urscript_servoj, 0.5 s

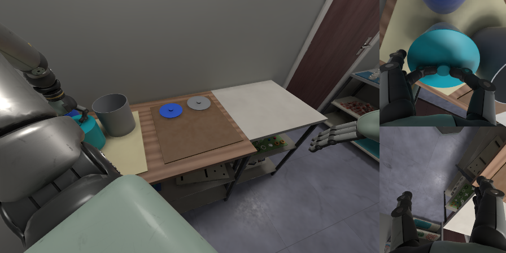R joints 135 20 -124 94 -71 41 68, 544 -126 303, 0 0 -100, 0 100 0, 126, tips 0 -75 145, 23 74 147, 0 74 147, -23 74 147. L joints 3 137 -76 97 -17 40 -85, 147 745 167, 0 0 -100, 100 10 0, 21, tips 0 21 129, 23 -78 145, 0 -18 131, -23 -85 142. Torso joints 720. Base. Head 40 45. Camera 116 56 629, 54 45 -71, 64 -77 0
servoj([2.3637, 0.3406, -2.1630, 1.6398, -1.2451, 0.7153, 1.1937]) # right
rq_move(0) # right
set_thumb([0.000, -0.075, 0.145]) # right
set_index([0.023, 0.074, 0.147]) # right
set_middle([0.000, 0.074, 0.147]) # right
set_ring([-0.023, 0.074, 0.147]) # right
servoj([0.0577, 2.3871, -1.3201, 1.6968, -0.2972, 0.6925, -1.4811]) # left
rq_move(212) # left
set_thumb([0.000, 0.021, 0.129]) # left
set_index([0.023, -0.078, 0.145]) # left
set_middle([0.000, -0.018, 0.131]) # left
set_ring([-0.023, -0.085, 0.142]) # left
set_torso([0.720])
set_base([0.000, 0.000, 0.0000])
set_head([0.6995, 0.7868])

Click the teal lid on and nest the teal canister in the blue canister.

servoj([2.3628, 0.3420, -2.1630, 1.6415, -1.2440, 0.7136, 1.1945]) # right
servoj([0.0590, 2.4009, -1.3190, 1.6969, -0.2992, 0.7066, -1.4823]) # left
rq_move(242) # left
set_thumb([0.000, 0.007, 0.121]) # left
set_middle([0.000, 0.006, 0.115]) # left
set_ring([-0.023, -0.079, 0.144]) # left
set_base([0.000, 0.000, 0.0004])
set_head([0.6965, 0.7873])
